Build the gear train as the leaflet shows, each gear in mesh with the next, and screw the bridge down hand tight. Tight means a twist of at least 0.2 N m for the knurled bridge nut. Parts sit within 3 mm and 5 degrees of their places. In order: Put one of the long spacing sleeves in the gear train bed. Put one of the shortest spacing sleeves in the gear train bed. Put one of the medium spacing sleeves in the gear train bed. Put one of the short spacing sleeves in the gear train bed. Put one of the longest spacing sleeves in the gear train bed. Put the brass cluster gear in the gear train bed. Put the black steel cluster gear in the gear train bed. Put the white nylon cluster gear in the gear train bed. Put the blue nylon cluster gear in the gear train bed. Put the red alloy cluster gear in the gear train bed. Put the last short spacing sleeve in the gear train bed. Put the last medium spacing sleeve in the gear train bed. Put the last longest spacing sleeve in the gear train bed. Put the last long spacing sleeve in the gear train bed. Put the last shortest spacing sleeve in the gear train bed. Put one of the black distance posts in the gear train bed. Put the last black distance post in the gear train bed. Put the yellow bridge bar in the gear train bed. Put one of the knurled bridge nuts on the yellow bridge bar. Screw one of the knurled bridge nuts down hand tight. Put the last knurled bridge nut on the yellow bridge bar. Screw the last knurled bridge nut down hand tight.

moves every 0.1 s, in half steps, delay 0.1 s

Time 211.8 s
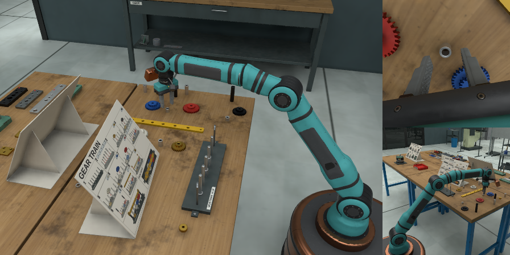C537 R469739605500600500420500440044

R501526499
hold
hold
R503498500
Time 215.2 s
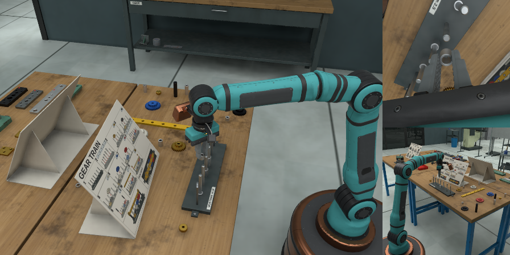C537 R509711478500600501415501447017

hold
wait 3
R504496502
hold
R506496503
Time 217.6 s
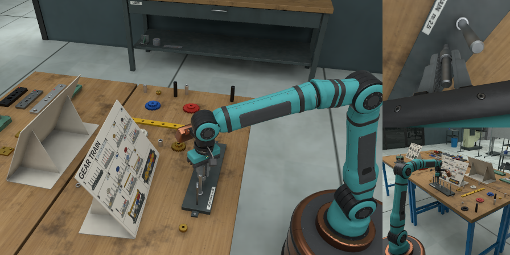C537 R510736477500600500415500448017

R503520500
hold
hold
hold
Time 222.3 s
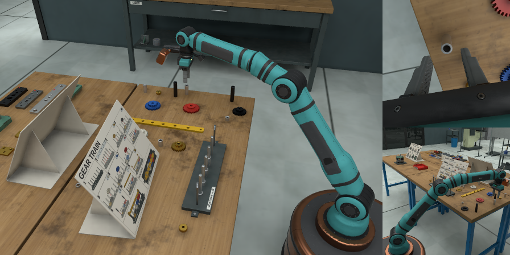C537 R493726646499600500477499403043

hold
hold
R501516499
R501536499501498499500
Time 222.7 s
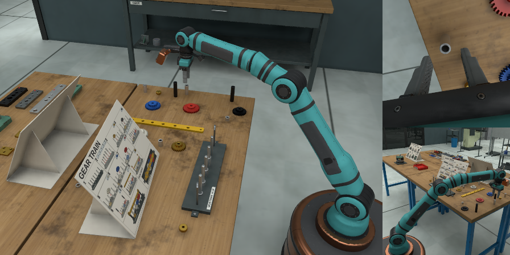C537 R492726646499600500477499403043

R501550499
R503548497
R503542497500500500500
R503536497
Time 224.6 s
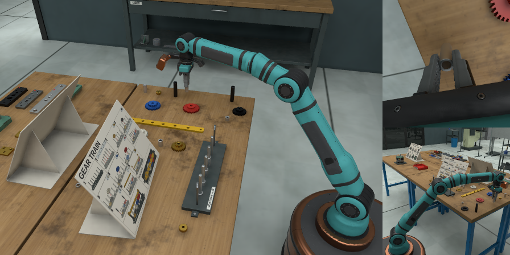C537 R493729640500600500473500404019

R520430348500524500500
R522442344499526499500
R522448341500528500500
R523452340500532500500
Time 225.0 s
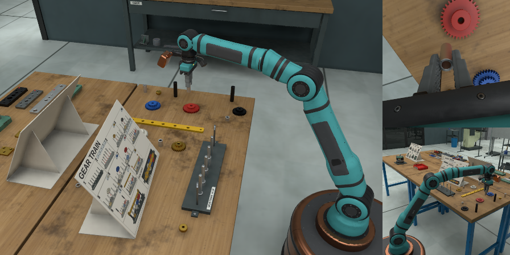C537 R497717615500600500459500409019

R525456338500532500500
R526462340499532501500
R528464338499532501500
R531468338499532501500
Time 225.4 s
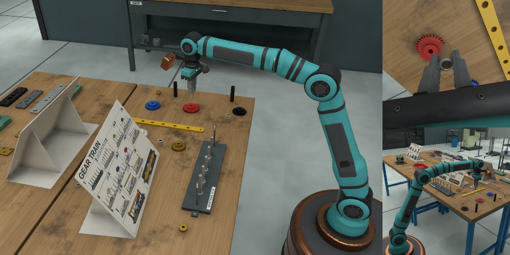C537 R501711588500600500443500418019

R532470337499532499500
R533474339499530499500
R536478339499530499500
R542484339499528501500
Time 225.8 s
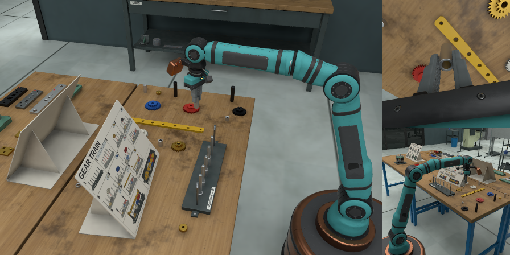C537 R506706560500600500428500430019

R547490342499526501500
R550496351499524501500
R549500362499520499500
R546504387499514499500
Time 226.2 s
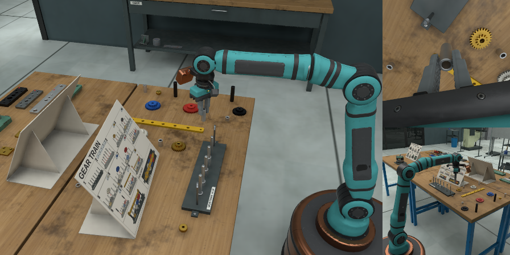C537 R514705533499600501418500443019

R539506412499508499500
R525504450
R512500478
R504498496
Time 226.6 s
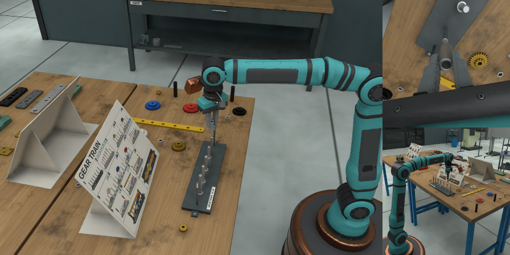C537 R519706519500600500415500447019

hold
hold
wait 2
R506498503
hold
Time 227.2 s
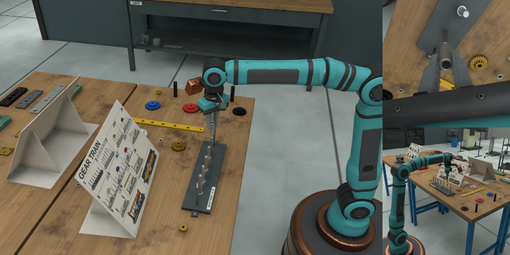C537 R519706519500600500415500447019

hold
R503496503
hold
hold
R503506500499502501500
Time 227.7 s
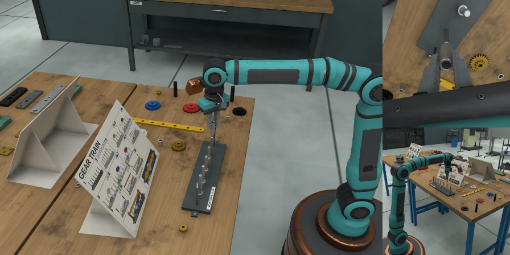C537 R520706519500600500415500447019

R503516500
R503520500
R503518500
R503520500
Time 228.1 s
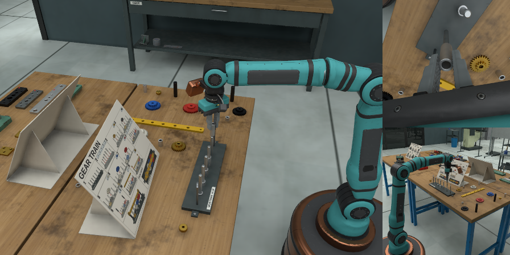C537 R520709519500600499415500447019

R503526500
R503540500
R501554501
R503568500
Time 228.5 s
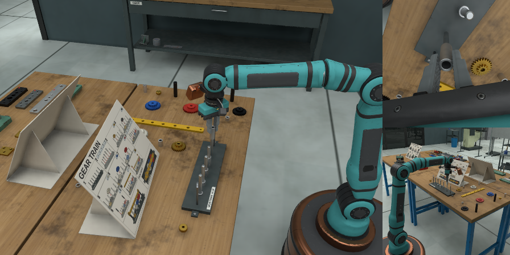C537 R520714519500600499415500447019

R501572501
R503574500
R503568500501500501500
R503554500
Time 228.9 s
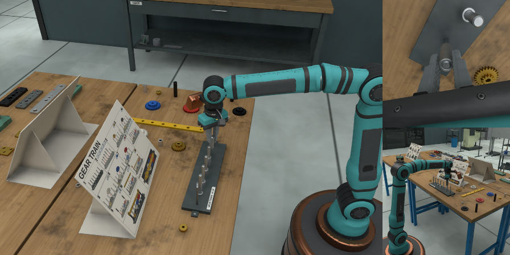C537 R520727519500600499415500447019

R503538500501500501515
R503520500
hold
hold
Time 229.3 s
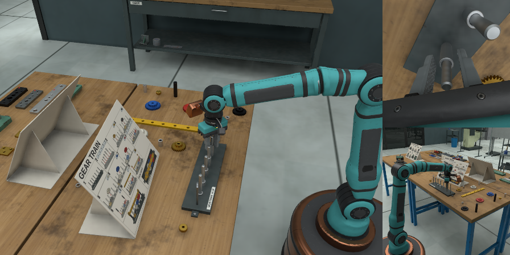C537 R520734519500600500415500447034

hold
hold
R501472501
R501448501
R501424501
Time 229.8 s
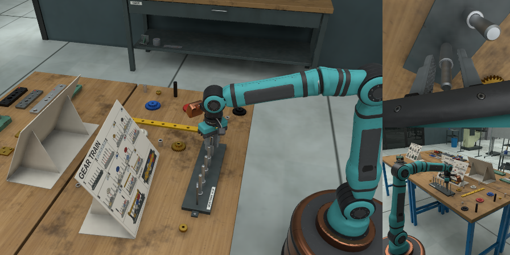C537 R520731519499600500415500447034

R500420503
R481414506
R457418515500498500500
R422446531499496499500
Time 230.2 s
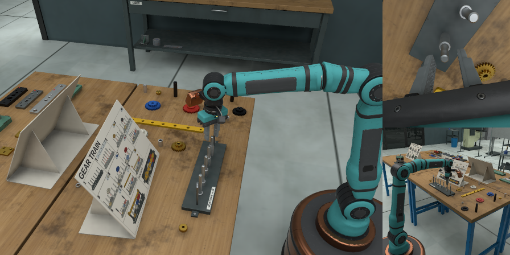C537 R517717520499600500415499447034

R396484544499494499521
R388536552499492499500
R395570554500492500500
R410586550501492501500
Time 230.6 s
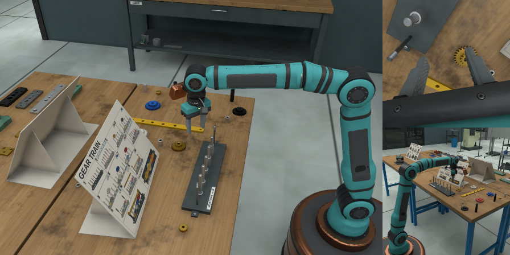C537 R499719528500600499417500444055

R423586546501492501500
R438572539
R454556529
R472530517
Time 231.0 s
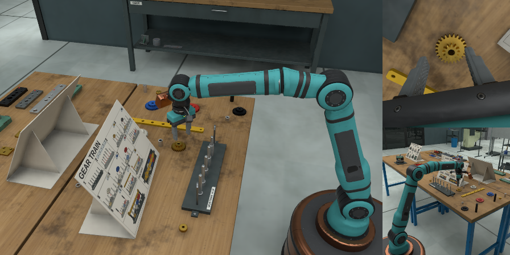C537 R487733535500600500419500441055

hold
R498500504
hold
hold
hold
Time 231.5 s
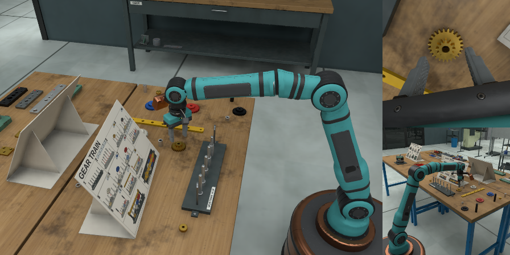C537 R485734536500600500419500441055

hold
R503512500500498500500
R504528502500496500500
R504540502
R501540501
